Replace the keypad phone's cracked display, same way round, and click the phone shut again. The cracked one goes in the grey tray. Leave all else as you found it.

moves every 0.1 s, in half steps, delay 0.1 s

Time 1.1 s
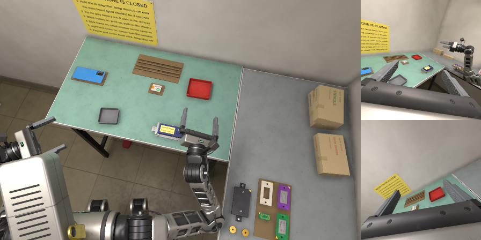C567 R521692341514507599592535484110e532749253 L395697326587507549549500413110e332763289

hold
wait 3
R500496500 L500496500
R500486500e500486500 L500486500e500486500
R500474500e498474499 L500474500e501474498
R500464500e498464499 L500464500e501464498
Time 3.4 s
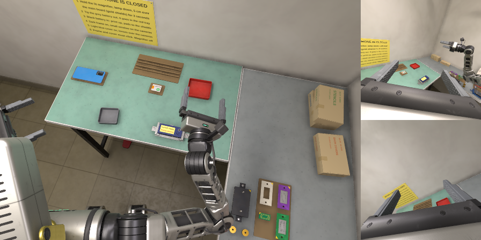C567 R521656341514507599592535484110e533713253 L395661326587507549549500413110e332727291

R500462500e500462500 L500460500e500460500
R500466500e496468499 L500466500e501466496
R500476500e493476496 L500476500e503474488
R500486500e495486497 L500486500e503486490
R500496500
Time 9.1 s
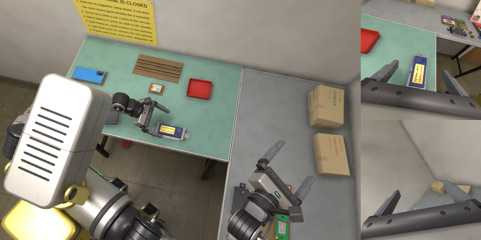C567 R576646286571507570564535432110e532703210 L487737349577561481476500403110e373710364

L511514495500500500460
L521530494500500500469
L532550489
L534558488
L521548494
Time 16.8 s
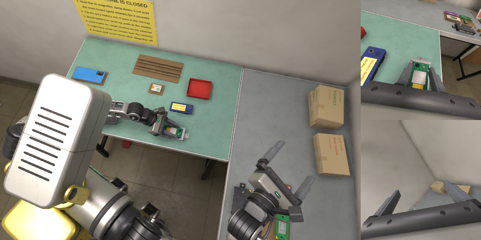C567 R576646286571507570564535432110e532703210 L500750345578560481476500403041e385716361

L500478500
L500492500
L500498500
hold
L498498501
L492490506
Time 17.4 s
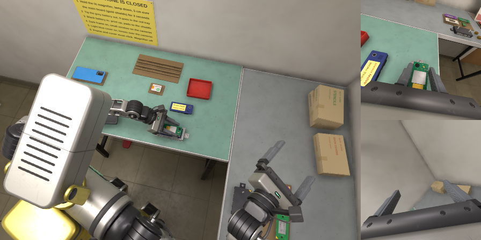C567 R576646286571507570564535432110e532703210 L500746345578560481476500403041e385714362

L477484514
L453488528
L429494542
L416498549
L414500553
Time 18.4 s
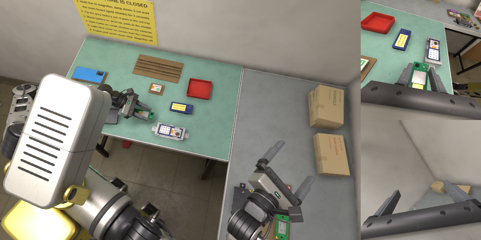C567 R576646286571507570564535432110e532703210 L466747365578560481477499403041e354701364

L493548503
L500532500
L500518500502500499511
hold
hold
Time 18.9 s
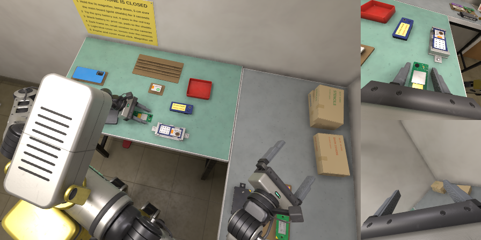C567 R576646286571507570564535432110e532703210 L465756366578559481477500403052e354704361

L500502500
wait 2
L500486500
L504468498500500500497
L514442492500500500500
L529430482e515478520
L555446467
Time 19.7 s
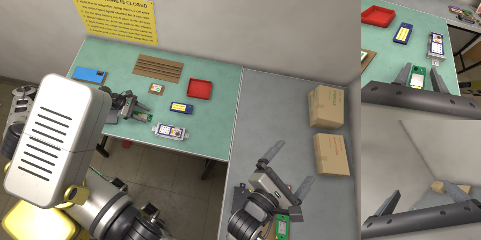C567 R576646286571507570564535432110e532703210 L466750365578559481477500403049e354701363

L579472455501500502500
L589488448
L590496446501500502500
L588502447
L582504451501500502500
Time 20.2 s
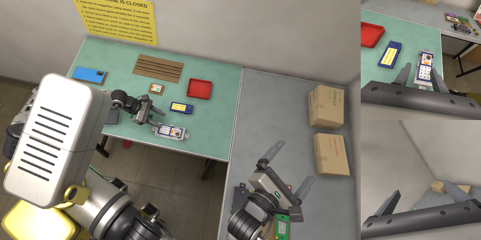C567 R576646286571507570564535432110e532703210 L486742353577561481477500403049e372707366

L557514466
L531520481
L511514491
hold
L498502501
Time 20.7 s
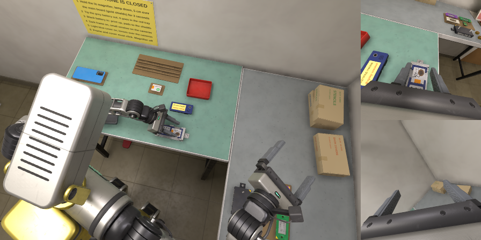C567 R576646286571507570564535432110e532703210 L500745345577561482477500403049e386713363

hold
hold
hold
L500510500
L500522500
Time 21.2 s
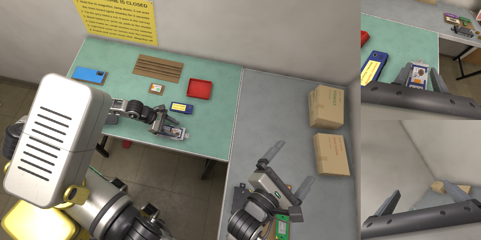C567 R576646286571507570564535432110e532703210 L500745345577561482477500403049e386713363

L500530500
L500532500
L500524500
L500512500
hold
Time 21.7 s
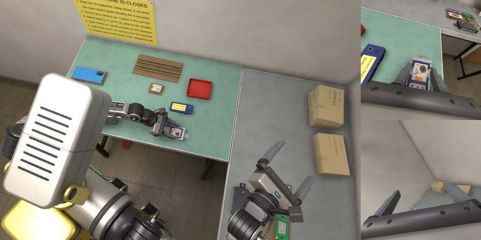C567 R576646286571507570564535432110e532703210 L500752345577561482477500403049e386715361

hold
L500500500500500500483
hold
hold
hold
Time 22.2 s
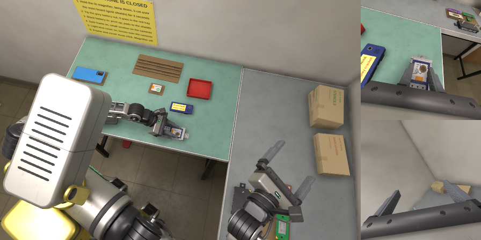C567 R576646286571507570564535432110e532703210 L500753345577561482477500403035e386716361

L500498500
L500494500
L500486500
L500474500
L500468500
L500478500
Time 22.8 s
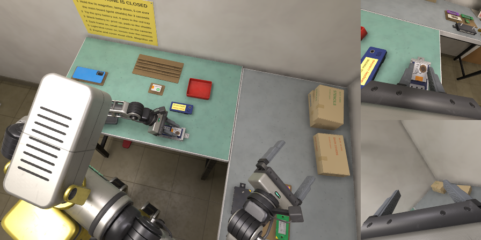C567 R576646286571507570564535432110e532703210 L500748345577561482477500403035e386715361

hold
L500498500
hold
L500498500
L493488503
L481476506
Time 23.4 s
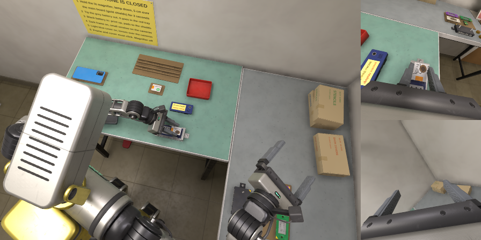C567 R576646286571507570564535432110e532703210 L499746345577562482477500403035e386714362

L455470512500496500500e457478516
L431470517500494500500
L414482522500494500500
L406494523497494499500
L402500525497494499500
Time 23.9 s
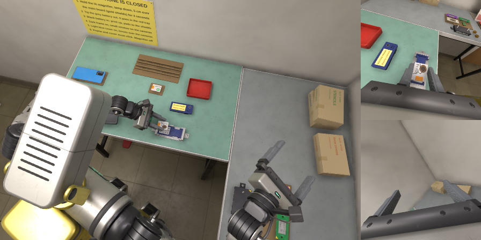C567 R576646286571507570564535432110e532703210 L482740350577561485481500402035e371708365

L402502525500494500500
L404502524500494500500
L404500524500494500500
L404500524500494500500
L405500526499494498500
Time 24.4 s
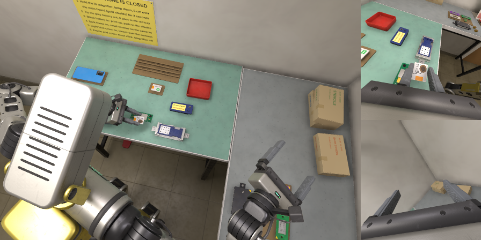C567 R576646286571507570564535432110e532703210 L455740356579561490487500401035e344693361

L414502522499494498500
L424502520500496500500
L431500517500496500500
L440500516500496500500
L445500514500496500500
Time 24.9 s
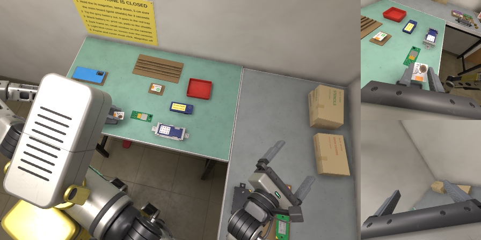C567 R576646286571507570564535432110e532703210 L433740362580560494492500400035e329672354

L448500515500496500500
L441504515500496500500
L432510519499496498500
L436514518501496497500
L457520511
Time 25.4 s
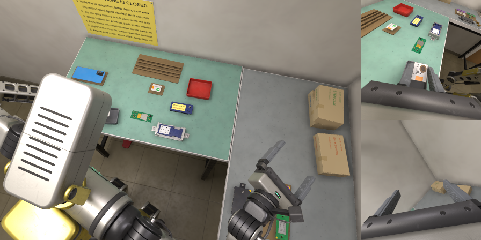C567 R576646286571507570564535432110e532703210 L417741367580560497497499400035e325659348

L480520504
L494512500
hold
hold
L515502500
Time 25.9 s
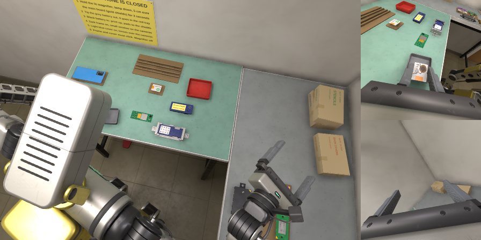C567 R576646286571507570564535432110e532703210 L412744368580560498497500400035e324659347

L528506499500502500500
L537522500500504500500
L537536500
L523542499500502500500
L506542500
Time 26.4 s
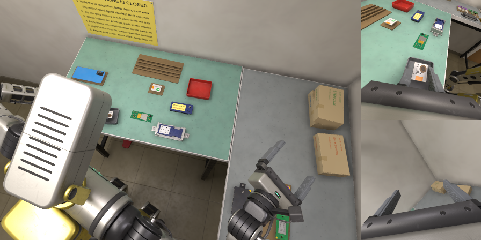C567 R576646286571507570564535432110e532703210 L420750367580560496495500400035e327666351

L500530500
L498514501500500500510
L500506500500500500507
L500502500
hold
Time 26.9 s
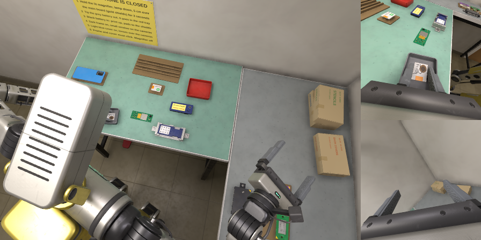C567 R576646286571507570564535432110e532703210 L421755368580560496494500400035e329671353

hold
hold
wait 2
L500486500
L500468500
L506444504
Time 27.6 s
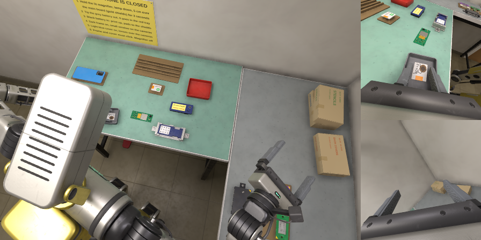C567 R576646286571507570564535432110e532703210 L420754368580560496495500400042e328670353

L517432510500502500512
L541446526500504500500
L566470544499508498500
L579488556499508498500
L582496557499508498500e554560547
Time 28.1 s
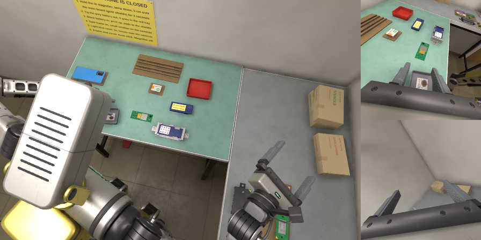C567 R576646286571507570564535432110e532703210 L429741373580559493491500400054e329669354

L582498557499508498500
L582500557500510500500
L582502557500510500500
L582500557499508498500
L582500557501508497500
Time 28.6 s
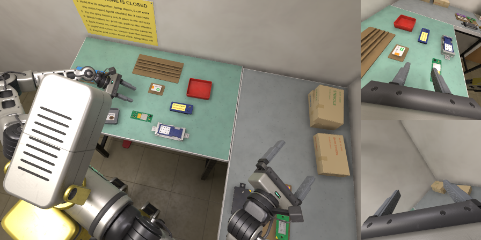C567 R576646286571507570564535432110e532703210 L452741389580558485482499402054e347685366

L579502556501508497500
L576510553499508498500
L567518548500506500500
L546524533502504499500
L522526517
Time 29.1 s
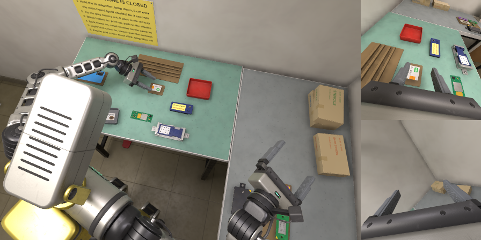C567 R576646286571507570564535432110e532703210 L473742404579557478474499403054e373694374

L506516508
L502506504
hold
hold
L498500501
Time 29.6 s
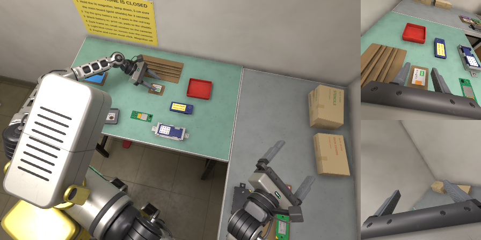C567 R576646286571507570564535432110e532703210 L476746406579557478473500404054e379696373

hold
hold
hold
L499510498
L498522496
L498532496500498500500
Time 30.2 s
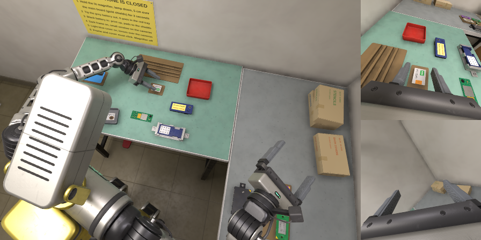C567 R576646286571507570564535432110e532703210 L476747406579557478473500404054e379696373

L498534496
L499524498
L500512500
hold
hold
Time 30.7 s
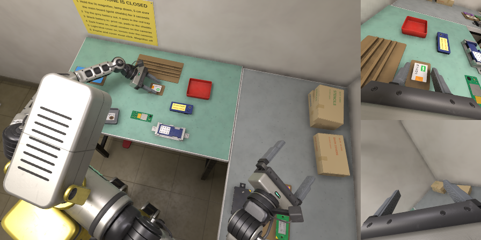C567 R576646286571507570564535432110e532703210 L475754405580557479474500403054e380700372

L500500500500500500478
hold
hold
hold
hold
L500494500
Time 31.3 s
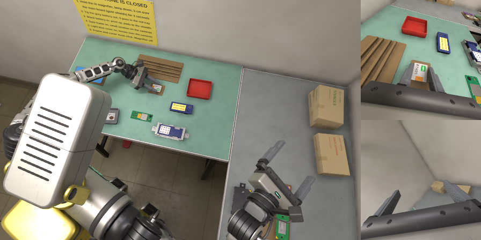C567 R576646286571507570564535432110e532703210 L475754405580557479474500403035e380700372

L500486500
L498474501
L500468500
L500478500
L500492500
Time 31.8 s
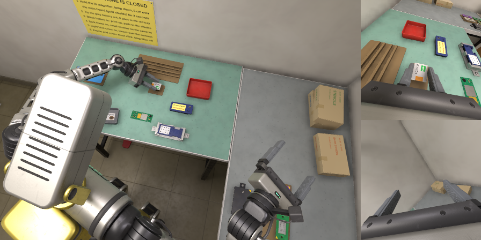C567 R576646286571507570564535432110e532703210 L475748405580557479474500403035e378697373

hold
hold
L503488492
L509476479e485482506
L517472456
L526476431
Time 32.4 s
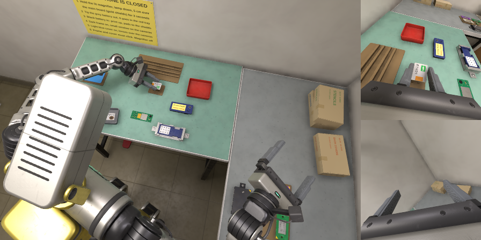C567 R576646286571507570564535432110e532703210 L476745403580557479474500403035e376695374

L533484413
L535494406499500498500
L537500405
L538500407499498498500
L537500405
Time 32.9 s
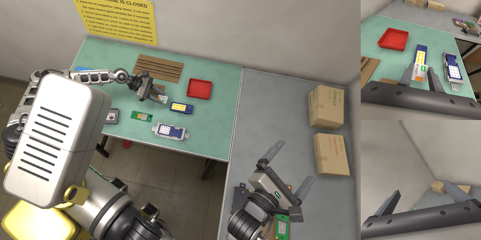C567 R576646286571507570564535432110e532703210 L485742380580556479474500403035e374692374

L537500405e537472515
L535502412497500499500e544478512
L531504418e533516497
L527516428e520552481
L521532442500498500500e517564473
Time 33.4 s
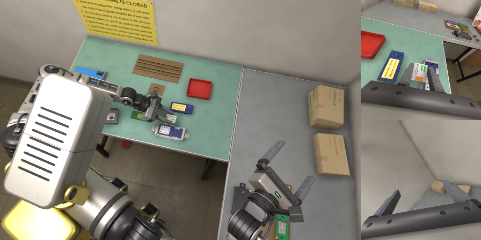C567 R576646286571507570564535432110e532703210 L495742356581555479475500403035e382689376

L517536458e514552477
L512532476e510536483
L504520490e504518490
L500508496e500506496
hold
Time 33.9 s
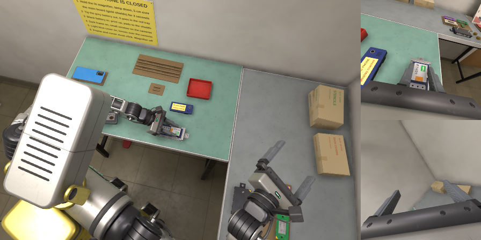C567 R576646286571507570564535432110e532703210 L499750345581555479476500403035e386701371

L500500500
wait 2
L503504501
L506508500499498498500
L506510498
L502508499500500500500
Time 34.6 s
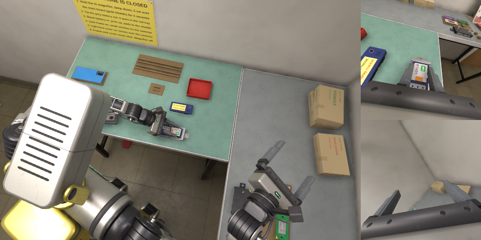C567 R576646286571507570564535432110e532703210 L500751345581555480476500403035e387702371

L498508501
L498506501
L500506500
hold
L500502500
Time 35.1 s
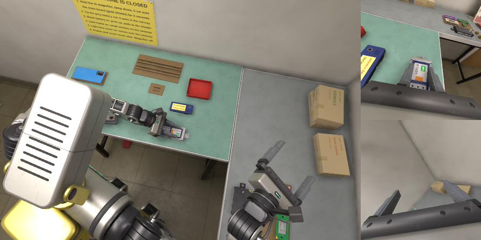C567 R576646286571507570564535432110e532703210 L500752345581555480476500403035e387703370

hold
L500502500500500500516
hold
hold
hold
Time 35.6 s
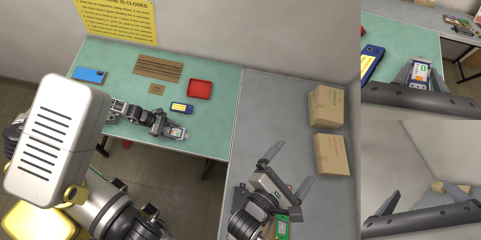C567 R576646286571507570564535432110e532703210 L500753345581555480476500403051e387703370

L500498500
L500490500
L500482500
L496470502
L493462503e490480513
L494470502e493484509
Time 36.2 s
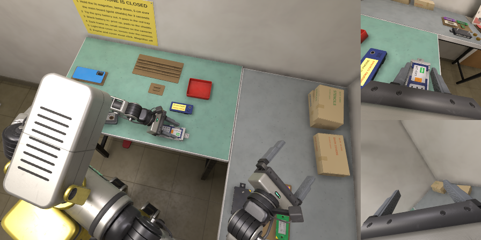C567 R576646286571507570564535432110e532703210 L499748345581555480476500403051e386702371

L496484500e495492504
Le498496501
hold
hold
hold
L493490505500500500505
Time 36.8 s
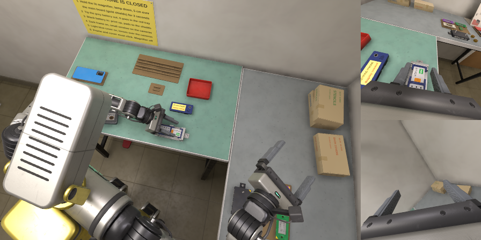C567 R576646286571507570564535432110e532703210 L498745345581555480476500403051e385699372

L483482511
L462484524501500502500
L442492537502500504500
L428498545502500504500
L422500547500500504500e435444509
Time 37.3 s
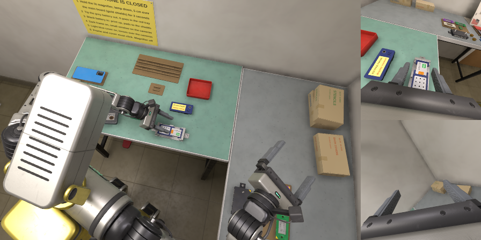C567 R576646286571507570564535432110e532703210 L490742350580556480476500403056e377694374

L422502547e437444504
L426504546502500504500
L434518540
L446532533
L466534523501500502500
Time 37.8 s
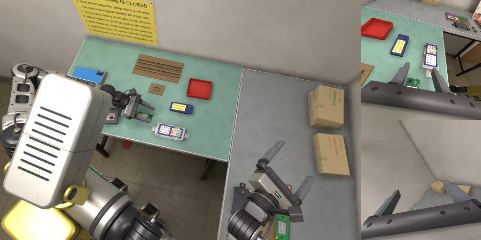C567 R576646286571507570564535432110e532703210 L470743363579559481477500403056e360683374

L483526511
L493514505
hold
hold
L500500500
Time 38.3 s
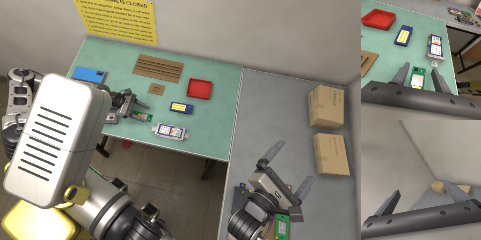C567 R576646286571507570564535432110e532703210 L465749366578559481477500403056e356686371

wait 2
L500510500
L500520500
L500530500
L500532500
L500524500
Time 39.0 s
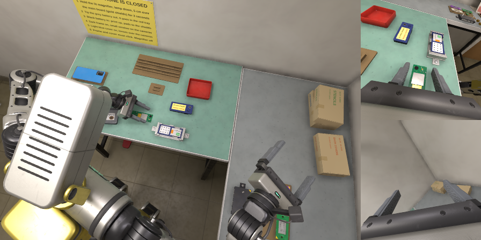C567 R576646286571507570564535432110e532703210 L465753366578559481477500403056e357688371

L501512502
L501506502
hold
hold
L499502498500500500482
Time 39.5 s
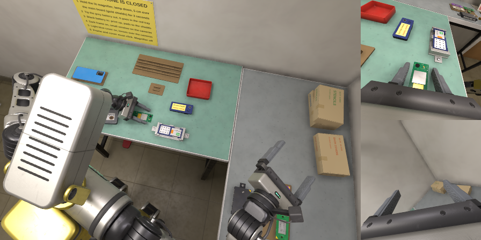C567 R576646286571507570564535432110e532703210 L465756366578559481477500403056e358690370

hold
hold
hold
L500500500
L500494500
L500486500
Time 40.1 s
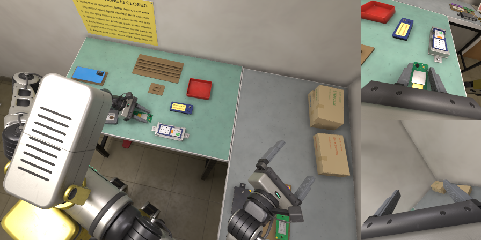C567 R576646286571507570564535432110e532703210 L465756366578559481477500403041e358690370

L501474502
L501466502
L500476500
hold
hold
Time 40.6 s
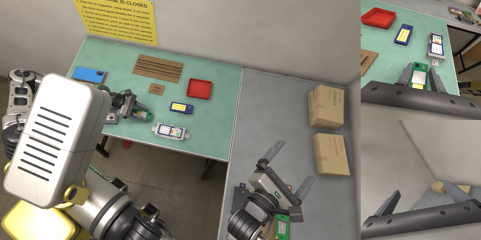C567 R576646286571507570564535432110e532703210 L465750366578559481477500403041e357687371

hold
L507488497
L516476491
L537466479
L557464466
L571476458
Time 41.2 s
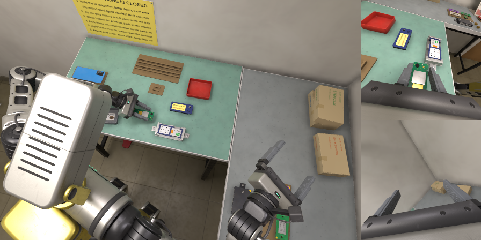C567 R576646286571507570564535432110e532703210 L469746364578559481477500403041e360684373

L579492450
L584498451
L582502451e576542497
L571512458
L559524465
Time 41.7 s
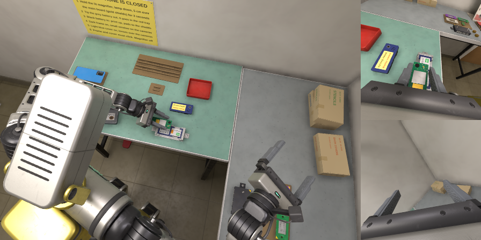C567 R576646286571507570564535432110e532703210 L490743351578559481476500403041e379691376

L538530476
L521524487
L507514495
hold
L501500502
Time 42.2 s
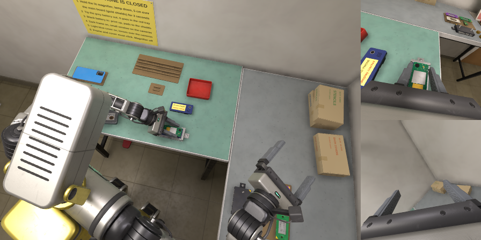C567 R576646286571507570564535432110e532703210 L500749345578559481477500403041e389699372

hold
L500500500
hold
hold
L498504501
L498508501
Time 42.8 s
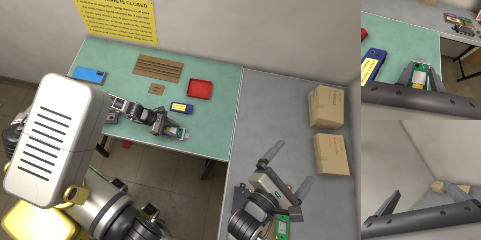C567 R576646286571507570564535432110e532703210 L500749345578559481477500403041e389699372

L500510500
L500510500
L500508500
L500506500
L500506500
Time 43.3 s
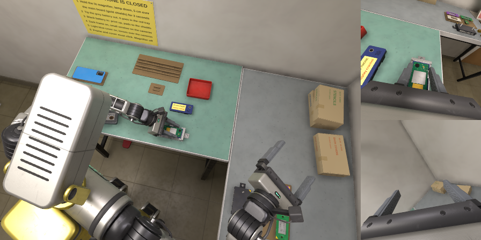C567 R576646286571507570564535432110e532703210 L500751345578559481477500403041e389699372

hold
hold
L500502500499500503516
hold
hold
